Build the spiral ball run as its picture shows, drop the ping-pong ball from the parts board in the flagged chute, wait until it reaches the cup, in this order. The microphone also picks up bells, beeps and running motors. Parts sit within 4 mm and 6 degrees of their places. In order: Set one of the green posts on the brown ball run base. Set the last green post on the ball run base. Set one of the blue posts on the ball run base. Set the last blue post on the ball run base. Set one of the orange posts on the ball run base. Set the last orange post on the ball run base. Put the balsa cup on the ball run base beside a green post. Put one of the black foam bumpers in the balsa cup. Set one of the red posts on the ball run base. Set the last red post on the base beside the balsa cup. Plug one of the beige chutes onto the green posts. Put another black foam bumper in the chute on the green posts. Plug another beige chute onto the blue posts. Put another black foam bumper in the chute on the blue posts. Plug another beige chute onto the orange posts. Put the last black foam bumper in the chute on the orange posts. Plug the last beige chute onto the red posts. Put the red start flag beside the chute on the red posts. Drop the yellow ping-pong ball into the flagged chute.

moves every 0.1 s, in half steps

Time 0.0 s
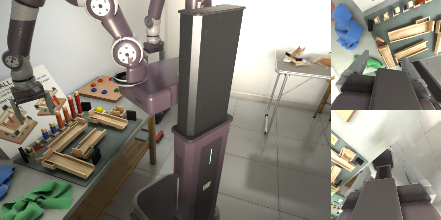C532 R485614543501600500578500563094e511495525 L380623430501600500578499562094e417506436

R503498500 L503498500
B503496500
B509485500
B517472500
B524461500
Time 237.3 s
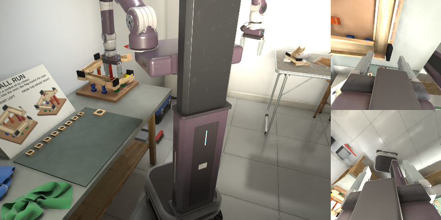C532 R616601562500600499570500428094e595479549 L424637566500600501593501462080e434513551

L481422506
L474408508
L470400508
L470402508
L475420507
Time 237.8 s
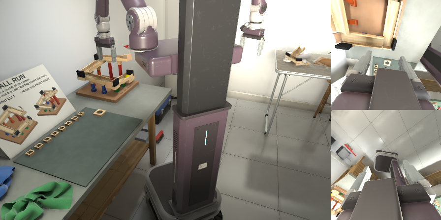C532 R616601562500600499570500428094e595479549 L417613569500600501593501462080e438496541

L481444506
L490470503
hold
hold
hold
hold
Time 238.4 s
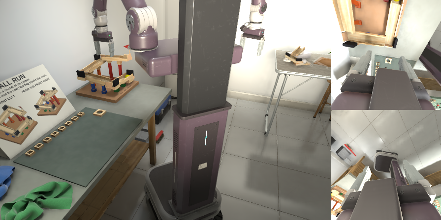C532 R616601562500600499570500428094e595479549 L415608569500600501593500462080e440492538

L487494501500488500500
L473494503500472500500
L455510507500452500500
L437530511500436500500
L429540513500428500500
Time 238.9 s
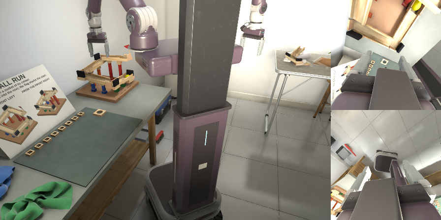C532 R616601562500600499570500428094e595479549 L405611572500600500600500500080e435497540

L427542512502426501460
L427542512502426501460
L429542510502426501461
L430540511502426501500
L429540513500426503500
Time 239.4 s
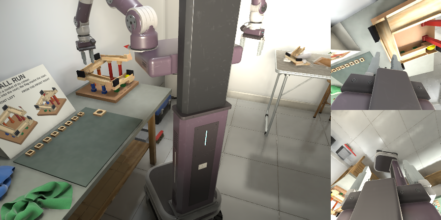C532 R616601562500600499570500428094e595479549 L386623575501600500578500563034e423513542

L429542513500426503500
L432542512502430501500
L447538508502446501500
L464530506500462503500
L482516501500480503500
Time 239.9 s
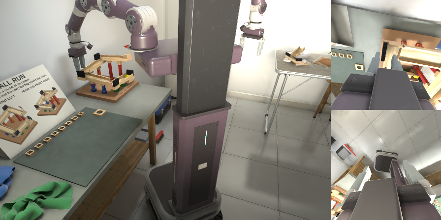C532 R616601562500600499570500428094e595479549 L372633578501600499538501592034e415531543

hold
L501498498502500501500
hold
L500502500
L502516501
